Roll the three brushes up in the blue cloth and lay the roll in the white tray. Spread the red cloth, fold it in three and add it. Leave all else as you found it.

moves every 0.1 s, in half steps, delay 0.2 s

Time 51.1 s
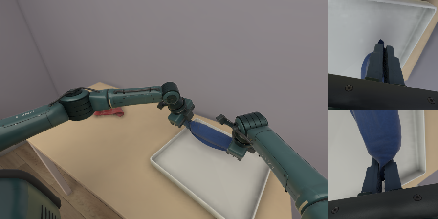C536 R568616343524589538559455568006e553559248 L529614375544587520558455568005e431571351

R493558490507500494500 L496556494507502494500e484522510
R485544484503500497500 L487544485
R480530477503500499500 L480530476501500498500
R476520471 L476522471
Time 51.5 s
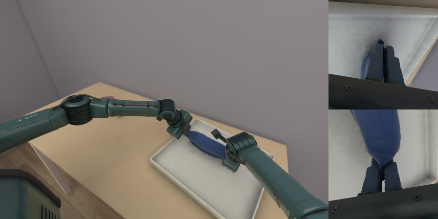C536 R568629343528585544556448564006e554563246 L529628375549583526556447564005e428577353

R475512469 L474512470
R477506474500500500520 L477506474500500500520
R491498491 L490496489
R505492504 L505490504
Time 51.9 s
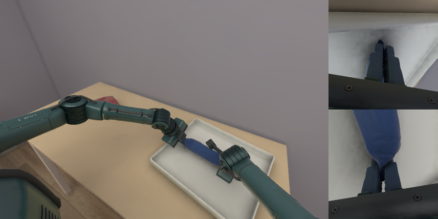C536 R563634337529585545556447564006e554565241 L524633370550583526555447564005e422579357

R506494507
L504498502
hold
hold
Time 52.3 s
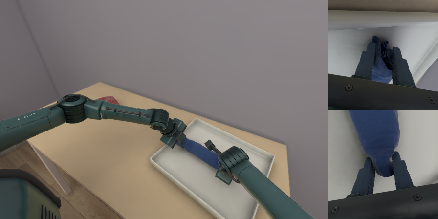C536 R562633336529585545556447564026e554565240 L524632369550583526555447564025e422579357

hold
hold
R502484492494502504500 L492484498494500504500
R502468481487502509500 L483470499487500509500
R501456478485500513500 L478456499485500513500
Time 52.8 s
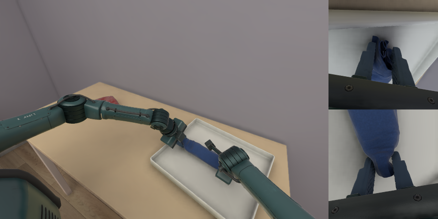C536 R562633336529585544556448564026e554565240 L524632369549583526555447564025e422579357

R501452478483500514500 L478452499483500514500
R503440479480502515500 L482438501481500518500
R501428483478500519500e494466513 L482430501478500519500e520456485
R501426483478500519500e492462518 L486426498478500519500
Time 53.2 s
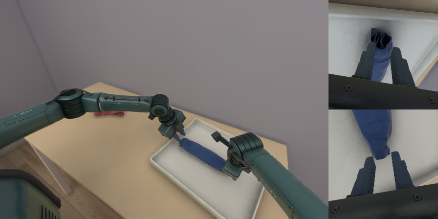C536 R563623331520592533561462569026e554561239 L519622368541590515560461570025e421574358

R501430483479500517500 L485430500479500517500
R501446487483500514500 L487446499483500512500
R500462491489500510500 L492462498489500510500
R500480496494500504500 L496482500
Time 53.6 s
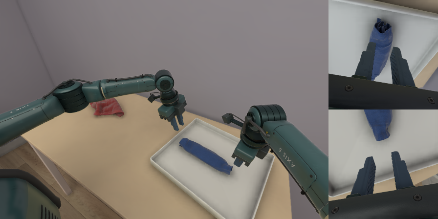C536 R563607328507598519565481574026e553554242 L516606368529596500564481574025e426565354

L500494500
hold
hold
L500500500
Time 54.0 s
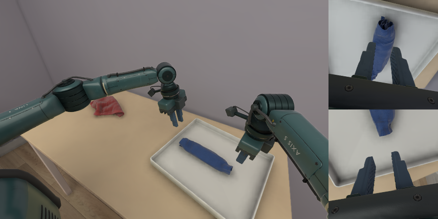C536 R563603327505599515565486575026e552552245 L515602368526597496565486575025e429562352

hold
B500501500
B502506500
B504512500
B506518500
B507523500
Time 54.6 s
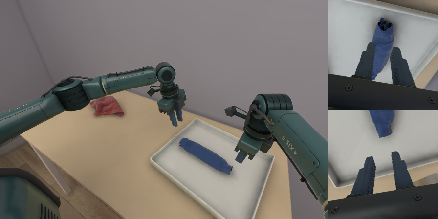C536 R562603328505599515565486574026e551552245 L514602369526597497565485575025e428562353

B508528500
B509532500
B510534500
B511534500
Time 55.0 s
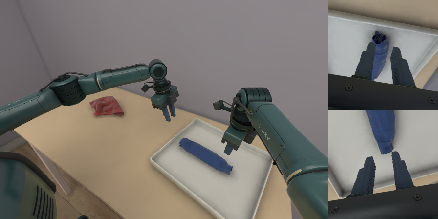C536 R554603336505599515565486574026e545552253 L506602378526597497564485575025e422562360

B511534500
B510533500
B509531500
B508527499
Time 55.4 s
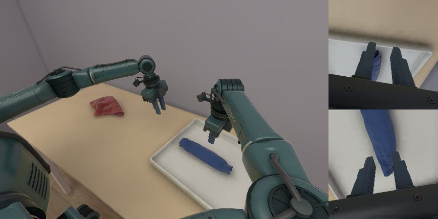C536 R544603348505599515565486574026e534552265 L496602390526597497564486575025e411562372

B507522499
B505517500
B504512500
B502506500
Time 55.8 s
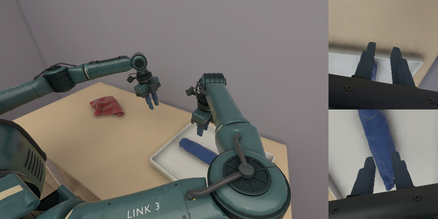C536 R536603357505599515565486574026e526552274 L488602398526597497565486575025e403562381

hold
hold
hold
hold
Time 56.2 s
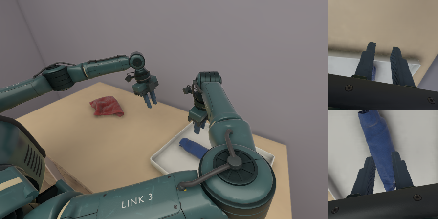C536 R534603359505599515565486574026e523552276 L486602400526597497565486575025e400562384

L478506510498490504508
L451512519497476507500
L427520530498464510500
L412524534497458512500
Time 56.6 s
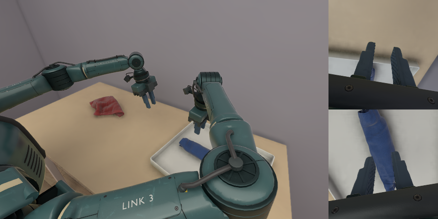C536 R535603359505599515565486574026e523552276 L483603401524597497561487579031e399563385

L404526537494454513500e425504543
L401526538493452515500
L401524538495452515500
L401526538495452515500
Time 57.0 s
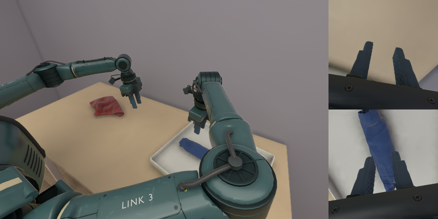C536 R534603359505599515565486574026e523552276 L464608409516599501533494594033e384564395

L404526537495454515500
L407524534496456514500e436504515
L428518526495466511500e452500509
L450512519497476507500
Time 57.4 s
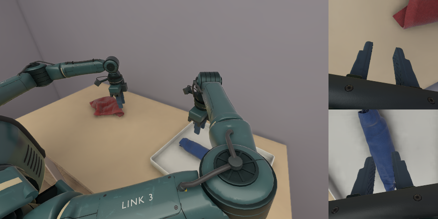C536 R534603359505599515565486574026e523552276 L442614417505600502498499600033e368567400

L473506510498486504500
hold
L500500500499500502500
hold
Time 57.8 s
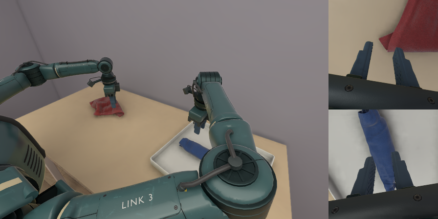C536 R534603359505599515565486574026e523552276 L433616420501600500482500598033e360567402

hold
L508518497500504500497
L514536493502506501500
L518552490502508501500
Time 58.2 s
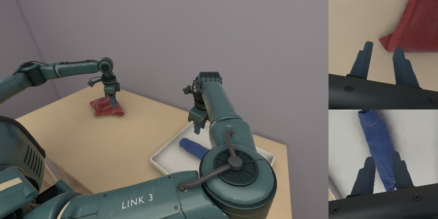C536 R534603359505599515565486574026e523552276 L433616420500600500482500598033e361567402

L519558491501508498500
L512560492501506498500
L505554498
L501536507
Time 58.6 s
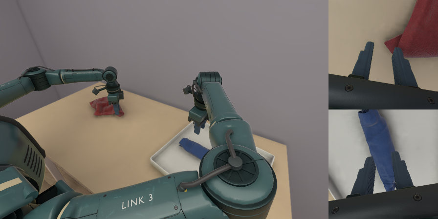C536 R534603359505599515565486574026e523552276 L437628419500600500488500599030e364572401

L498524514
L497516516
L498514514
L498508508
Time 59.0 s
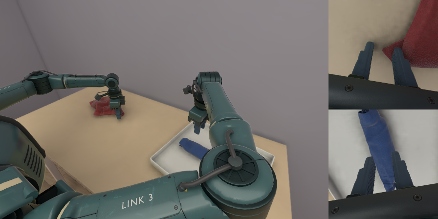C536 R534603359505599515565486574026e523552276 L437636420500600501488499599030e364576401

hold
hold
L499506502499500502471
hold
hold
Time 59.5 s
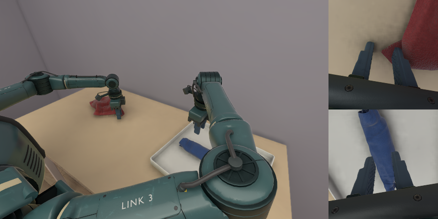C536 R534603359505599515565486574026e523552276 L437636422500600501489499599029e365577401

hold
hold
hold
hold
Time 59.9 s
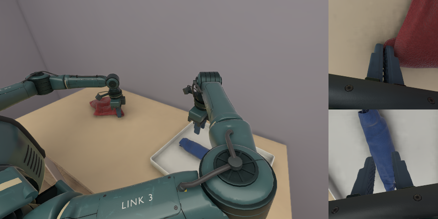C536 R534603359505599515565486574026e523552276 L437636422500600501489499599003e365577401

hold
L505482494502486496500e495484502
L509454489503470493500
L517422486506454487500
L524400482509442484500
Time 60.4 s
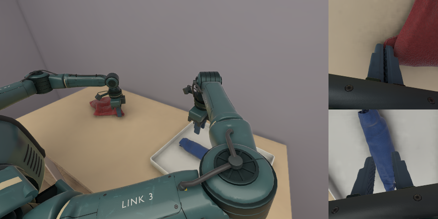C536 R535603359505599515565486574026e523552276 L438633421502600502481498598003e365576401

L524388482509434484500
L524386480509432484500e504440495
L528386473508430482500
L531392466507432481500
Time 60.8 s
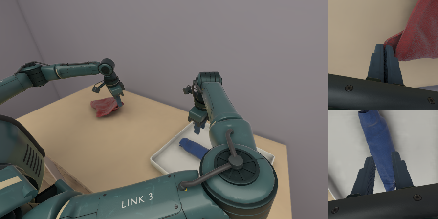C536 R534603359505599515565486574026e523551276 L442612418510599512441497580002e363567401

L541400455497438477500
L548406443488442473500
L552412436487444470500
L553414432487446470500e533456480
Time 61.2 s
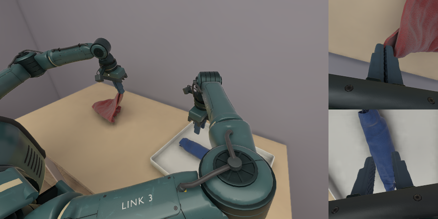C536 R534603359505599515565486574026e523552276 L450588409518596520410508543002e367555399

L554414430486446469500e535454476
L556414431486444469500e538454471
L555416433486446469500e539454467
L553414432486446467500
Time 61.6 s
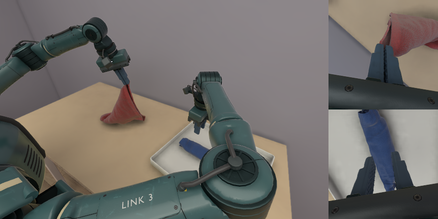C536 R534603359505599515565486574026e523552276 L462569394532592521405532502002e374546395

L552412434488446468500
L549416437487446470500
L532440449487454476500
L508470468490462484500
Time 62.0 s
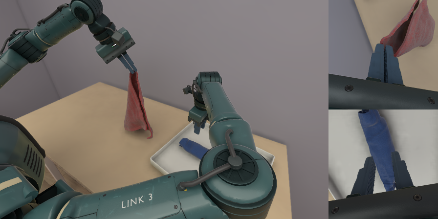C536 R534603359505599515565486574026e523552276 L473551379543586528422551463002e383536386

L470520499495478497500
L434564525496492509500e449524545
L418584539496496514500e434534553
L416586539497498516500
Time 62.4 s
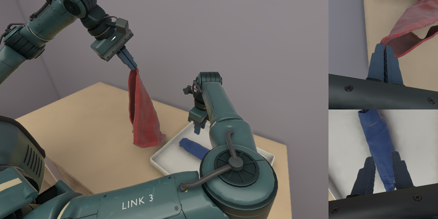C536 R535603359505599515565486574026e523552276 L472549374543584533437554444002e386531382

L418586535496498518500
L418586535496498518500
L417584537497498516500
L420584536497498516500
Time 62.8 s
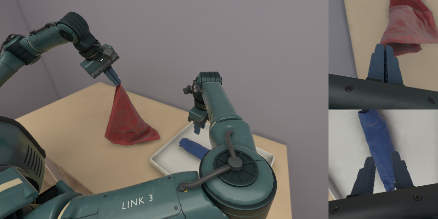C536 R535603359505599515565486574026e523552276 L453568383532589532433545441002e371540393

L419584538497496516500e431538521
L420582536495496515500
L425574534494498513500
L432568533491500509500
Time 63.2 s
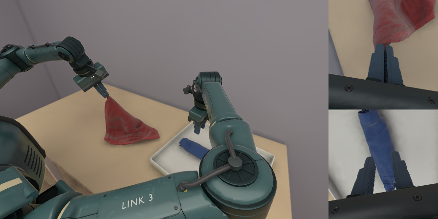C536 R535603359505599515565486574026e523552276 L435586391521593530429536439002e357550399

L436566534490500508500
L433566535488500508500
L433564535488500508500
L434566533490500507500e435526488
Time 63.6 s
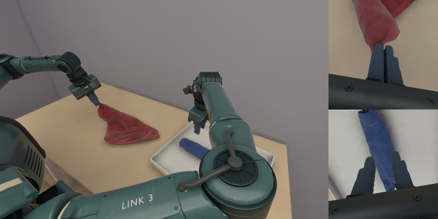C536 R534603359505599515565486574026e523552276 L420601398515596524427527437002e342559401

L436566534490500507500
L433564535490500508500
L433564535490500508500
L439560532490498507500
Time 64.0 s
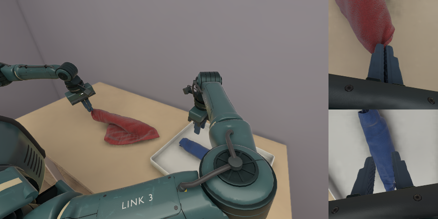C536 R534603359505599515565486574026e523552276 L406616406510598516426518435002e327566398

L451550526491498505500
L463536518494500504500
L481518509
L494504504
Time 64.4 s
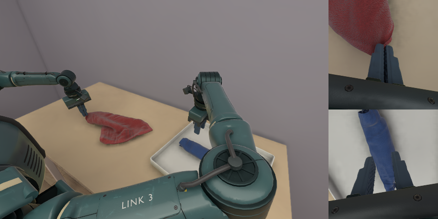C536 R534603359505599515565486574026e523552276 L394628412506599508426510434002e317571395

hold
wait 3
L503498499
hold
hold
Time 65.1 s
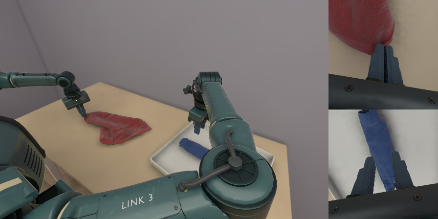C536 R534603359505599515565486574026e523552276 L392629413505600508425509434002e316572394

hold
R477502503500498500516
R453506507497496501500 L500500500499500502500
R428508509497494501500
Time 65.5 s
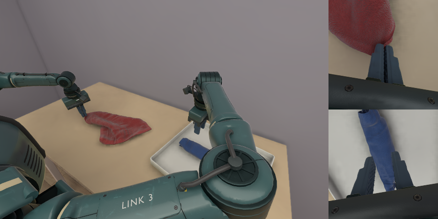C536 R534603359505599515565486574026e523552276 L392629413505600508425509434002e316572394

R411510512497494501500
R402510512496494500500
R397512512496492500500
R399512513497492503500e488486536
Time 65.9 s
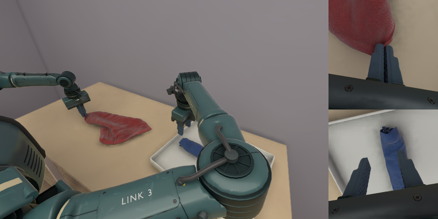C536 R517605361504599513562488577042e523551279 L392629413505600508425509434002e316572394

R399512513497492503500e484482539
R399512513497494501500
R400512511496494500500
R400512511495492502500
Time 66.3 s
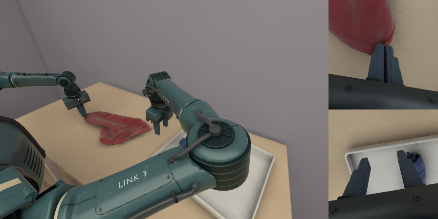C536 R495608363503599510558490581042e520548287 L392629413505600508425509434002e316572394

R399510513497492503500
R399510513497492503500
R400512511497492503500e461492561
R400512511497492501500e455488561
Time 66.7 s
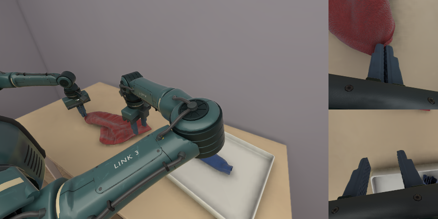C536 R473610366502600506553493584042e514547299 L392629413505600508425509434002e316572394

R400512511497492501500
R397510512497492503500
R400510511495494502500
R405510511496494500500
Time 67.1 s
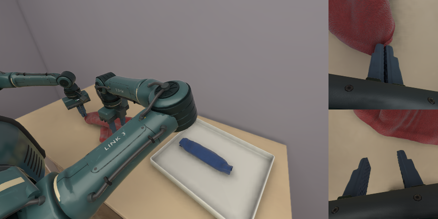C536 R451613368501600504548496588042e504545313 L392629413505600508425509434002e316572394

R409512511497494501500
R428510509498494504500
R451504506499496502500
R474502504 L500500500
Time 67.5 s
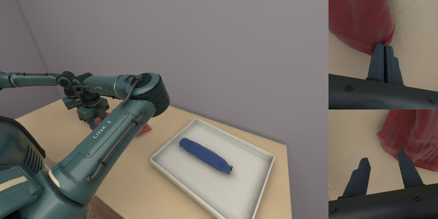C536 R430616371501600500544499590042e491546326 L392629413505600508425509434002e316572394

hold
hold
hold
hold
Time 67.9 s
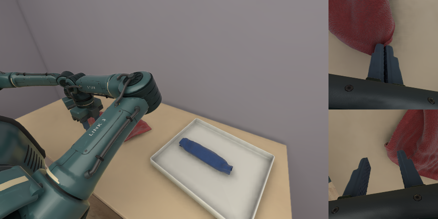C536 R426616371500600500543500590042e486547329 L392629413505600508425509434002e316572394

hold
R522498486 L511480496504518502500
R544496472 L523456493510538502500
R568492458e559486452 L537430486515558505500
R581492449e571486436 L545414483519572507500
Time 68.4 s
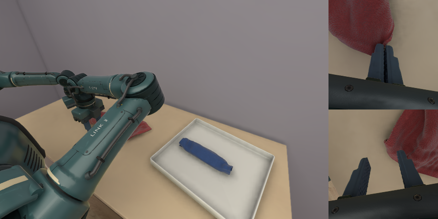C536 R429616369500600500543500590042e488547328 L394626413505599510420510441002e317572394

R589492444e574492426 L553402480521582507500e540456514
R590492442 L556400479521586507500e539454511
R590490442 L559402477521588507500e544454509
R590492442 L565406475521588507500
